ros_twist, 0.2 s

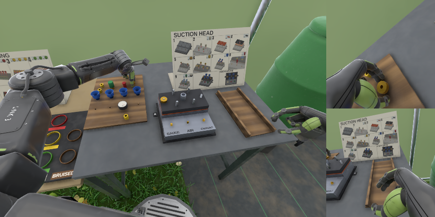R 445 -351 105, -4 72 -70, 100 8 2, 37, tips 15 21 124, 23 73 125, 7 73 125, -10 40 66, -21 39 59. L 678 298 26, 0 1 -100, -94 -34 0, 38, tips 14 -20 124, 24 -74 125, 6 -73 125, -10 -40 66, -21 -39 59. Base. Head 10 49. Camera 99 13 508, 65 12 -75, 18 -98 0

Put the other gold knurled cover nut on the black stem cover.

right_twist: {linear: {x: 0.000, y: 0.000, z: 0.000}, angular: {x: 0.00, y: 0.00, z: 0.00}}
right_gripper: {position: 0.037}
right_thumb: {thumb_x: 0.000, thumb_y: 0.000, thumb_z: 0.000}
right_index: {index_x: 0.000, index_y: 0.000, index_z: 0.000}
right_middle: {middle_x: 0.000, middle_y: 0.000, middle_z: 0.000}
right_ring: {ring_x: 0.000, ring_y: 0.000, ring_z: 0.000}
right_little: {little_x: 0.000, little_y: 0.000, little_z: 0.000}
left_twist: {linear: {x: 0.000, y: 0.000, z: 0.000}, angular: {x: 0.00, y: 0.00, z: 0.00}}
left_gripper: {position: 0.028}
left_thumb: {thumb_x: 0.004, thumb_y: -0.032, thumb_z: -0.004}
left_index: {index_x: 0.000, index_y: 0.026, index_z: -0.003}
left_middle: {middle_x: 0.000, middle_y: 0.025, middle_z: 0.000}
left_ring: {ring_x: 0.000, ring_y: 0.000, ring_z: 0.000}
left_little: {little_x: 0.000, little_y: 0.000, little_z: 0.000}
cmd_vel: {linear: {x: 0.000, y: 0.000}, angular: {z: 0.00}}
head: {pan: 0.00, tilt: 0.00}
